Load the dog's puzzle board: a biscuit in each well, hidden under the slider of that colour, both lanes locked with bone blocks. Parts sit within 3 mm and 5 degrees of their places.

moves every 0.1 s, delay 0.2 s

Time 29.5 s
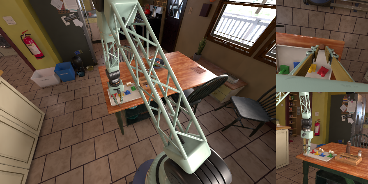C546 R451696403500600500406500465030e473501365

R501510499
R500516500
R500516500
R500514500
R500510500
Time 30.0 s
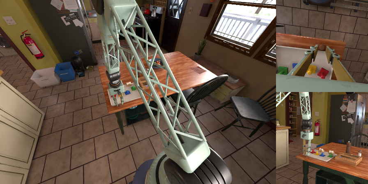C546 R451698403500600500406500465037e472504367

R500505500
hold
hold
hold
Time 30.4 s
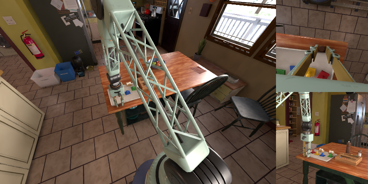C546 R451704403500600500406500465038e471508369

R500500500500500500486
hold
hold
hold
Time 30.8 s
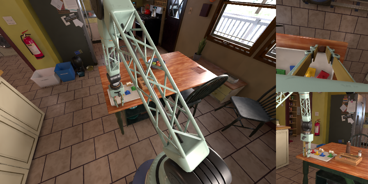C546 R451704403500600500406500465034e471508369

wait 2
R500493500
R500485501
R503473503
R506466507
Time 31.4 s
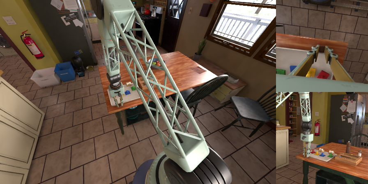C546 R451703403500600500406500465025e471507369

R513464516
R521470524499500500500
R529482533
R535491539
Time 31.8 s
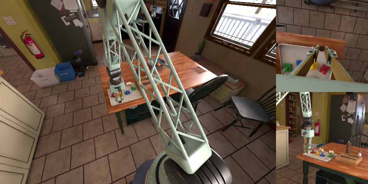C546 R453690406500600501406500465025e477498364

R537497543500501500500
R538500544
R538500543501501499500
R538501543
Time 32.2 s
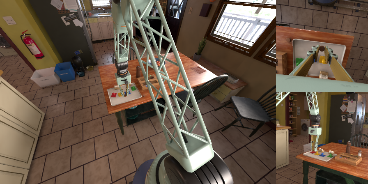C546 R467685421499600499406499465025e490497369

R537501543
R537501544
R537501544501501499500
R538501543
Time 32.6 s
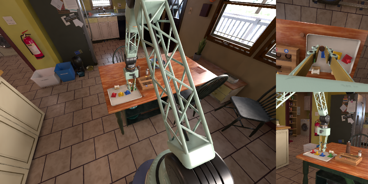C546 R482685438499600499406499466025e502501378

R538500543502501499500
R538501543
R537500543
R538501544
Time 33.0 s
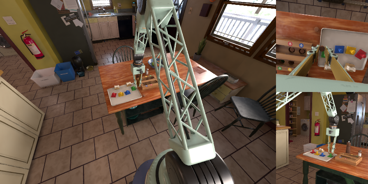C546 R498685456499600498406499467025e513508386

R538501544502501499500
R537501543
R537501543
R537501543
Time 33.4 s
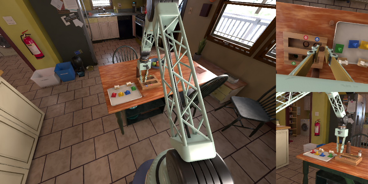C546 R514685474499600498405499467025e524516393

R537502544502501499500
R537503542
R533506538
R527510532
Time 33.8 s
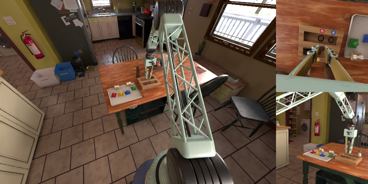C546 R530685491499600498405499468025e534527400

R516512521
R508512510
R501507503
hold
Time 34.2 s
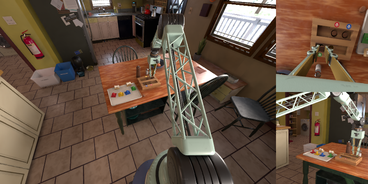C546 R541688504499600498405499469025e541540406

hold
hold
hold
hold
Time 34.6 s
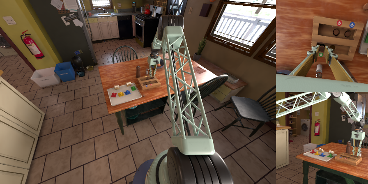C546 R542690505500600500405500469025e541540407

R500500500
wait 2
R500505500
R500511500
R500516501
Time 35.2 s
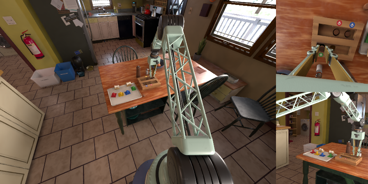C546 R542690505500600500405500469025e541540407

R500516501
R500513500
R500509499
hold
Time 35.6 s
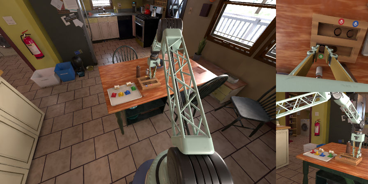C546 R542696505500600500405500469025e541544408

hold
R500500500
hold
R500500500500500500504
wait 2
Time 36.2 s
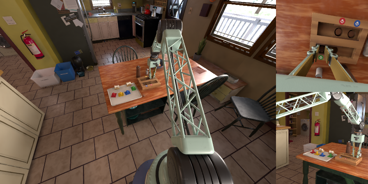C546 R542698505500600500405500469025e541545409

hold
hold
hold
R500495501
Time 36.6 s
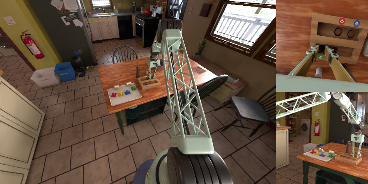C546 R542697505500600500405500469030e541545409

R500488499
R498481493500501500500
R494481485500503500500
R489485474500509500500
R486491466499514500500
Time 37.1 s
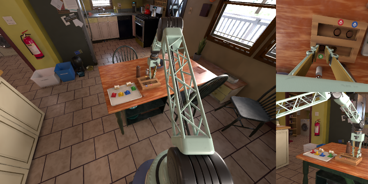C546 R541693504500600500405500469030e540541407

R486495462499518500500
R487498464499519500500
R487500464499520501500
R486500465498520501500
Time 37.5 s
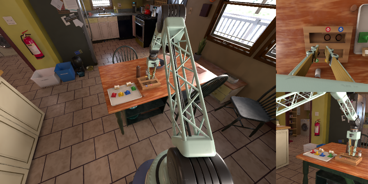C546 R536689492500600501401501487030e537528401

R486500465498520500500
R486499465498520500500
R486499464498520500500
R486500465498520501500
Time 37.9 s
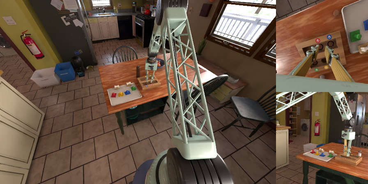C546 R530689477500600501401500515030e534518395

R486501465498519501500
R487500465499520500500
R487499465499520500500
R486500465498520500500
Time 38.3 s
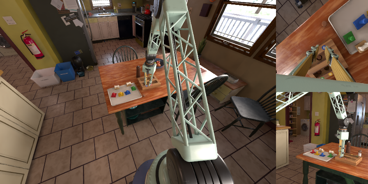C546 R525689462500600501410499543030e530510390

R486502465498519501500
R486504465498519500500
R488509468499515500500
R489513472499511500500
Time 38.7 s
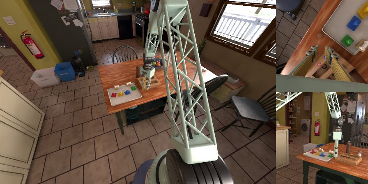C546 R519689448500600501426499567030e526504385

R493515481498506501500
R496513490
hold
R500503500
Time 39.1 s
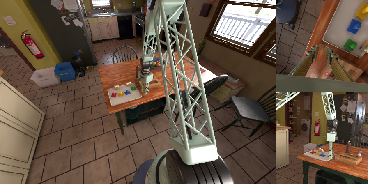C546 R514694436500600501439499579030e522503384

R500500500500500500500
hold
hold
hold
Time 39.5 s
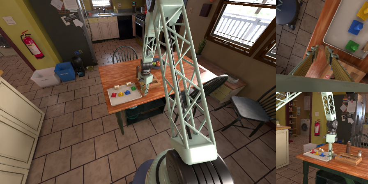C546 R514696436500600500439500579030e521505385

hold
R500505501500500500508
R501510501
R501515500
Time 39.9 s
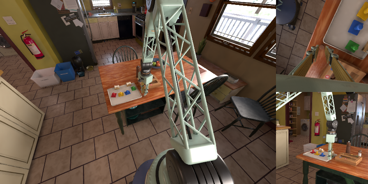C546 R514696436500600500439500579030e521505385

R501516499
R500514500
R500510501
R500505500
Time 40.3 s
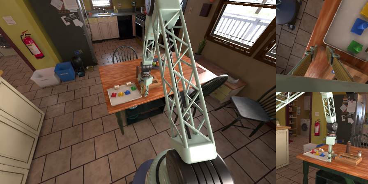C546 R514702436500600500439500579038e521509388

hold
hold
hold
R500500500500500500486
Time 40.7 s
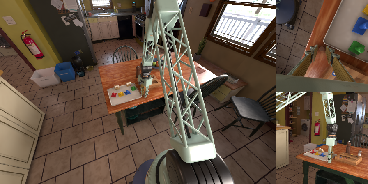C546 R514704436500600500439500579038e521511390

hold
hold
hold
hold
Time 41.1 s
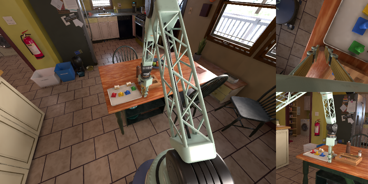C546 R514704436500600500439500579026e521511389

hold
R500493500
R500486500
R500475503500498500500
R501469507500495500500
R502467513499490500500
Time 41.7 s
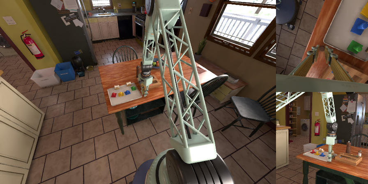C546 R514700436500600500438500579025e521509388

R504473518499486500500
R505481526499483500500
R506487530500481500500
R507493534500480500500
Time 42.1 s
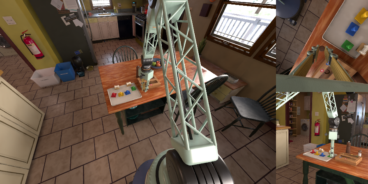C546 R515688442500600500427500568025e523501383

R507497535501481500500
R507499535501481500500
R506500535501481500500
R507501535501480500500
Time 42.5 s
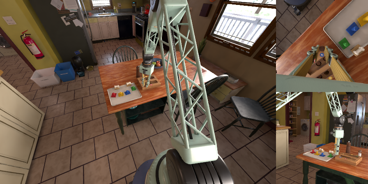C546 R518685455500600499411500545025e526505385

R507501535501481500500
R507500534502481500500
R506501535502481500500
R506500535502481500500
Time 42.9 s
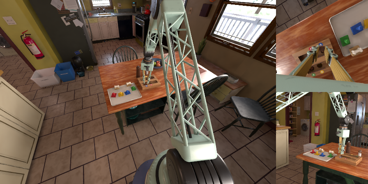C546 R521685470500600498402500519025e528512391

R507500536502481500500
R507501535501481500500
R507503535501481500500
R507507536502484500500
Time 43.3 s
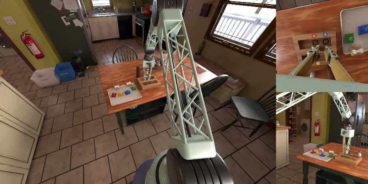C546 R524685484500600498400500491025e530521397

R507510534502488500500
R505512524502493500500
R502512513
R500506504
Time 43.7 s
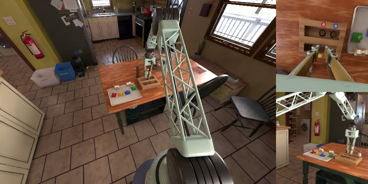C546 R527687498500600498405499470025e532533403

hold
hold
hold
hold
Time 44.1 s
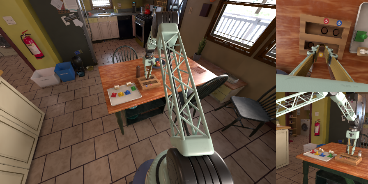C546 R527690500500600499405500469025e532537405

hold
hold
R500506501
R500512501
R500517500
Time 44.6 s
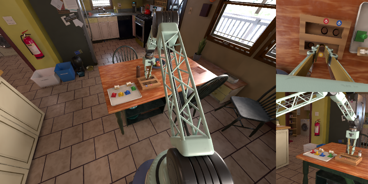C546 R527690500500600500405500469025e532536405

R500516500
R500512500
R500510500
hold
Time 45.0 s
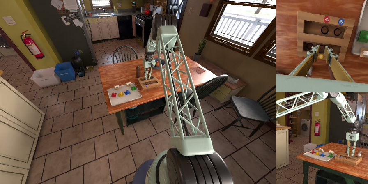C546 R527696501500600500405500469025e532540406

R500502500
hold
hold
R500500500500500500505
hold
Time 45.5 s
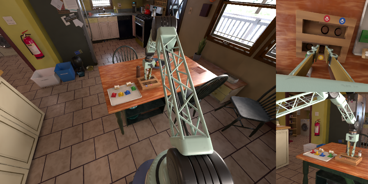C546 R527698500500600500405500469025e532541407

hold
hold
hold
hold
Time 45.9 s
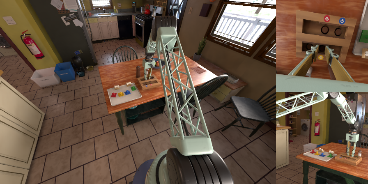C546 R527698500500600500405500469031e532541407

R500494500
R499487499
R495478496501500501500
R489476491
R480478482503502504500
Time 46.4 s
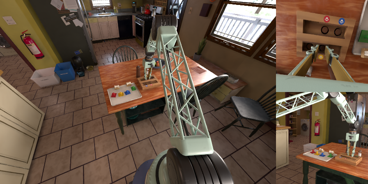C546 R527695500500600500405500469031e532540406

R471486473505505506500
R464492466508509508500
R459496463509511509500
R458499461510512508500
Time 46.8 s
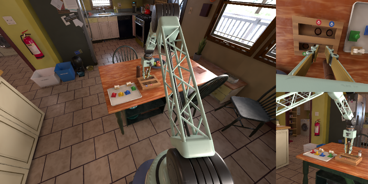C546 R519687494495600505404497472031e529526400

R458499461510512506500
R458500461510511504500
R458500462510510502500
R461500464509509500500
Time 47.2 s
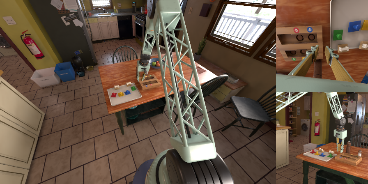C546 R502686478488597523401491487031e522510389

R464500467509507498500
R464501467509506497500
R462503463510506495500
R463504463510505494500
